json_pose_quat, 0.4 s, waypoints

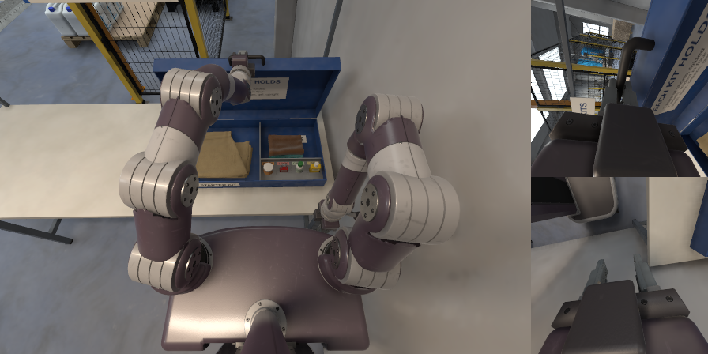R 224 -210 966, -1 0 -100, 100 1 -1, 50. L 744 79 1276, 99 0 -15, -15 1 -99, 14. Base. Head 0 62. Camera 10 -2 1747, 47 0 -89, 0 -100 0
{"right": {"position": [0.224, -0.210, 0.966], "rotation": [0.005, -0.705, -0.709, 0.004], "gripper": 0.050}, "left": {"position": [0.744, 0.079, 1.276], "rotation": [0.464, -0.535, 0.537, -0.459], "gripper": 0.014}, "base": [0.000, 0.000, 0.000], "head": [-0.001, 1.084]}

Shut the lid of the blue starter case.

{"right": {"position": [0.224, -0.210, 0.967]}, "left": {"position": [0.698, 0.079, 1.263], "rotation": [0.454, -0.544, 0.541, -0.453], "gripper": 0.010}}
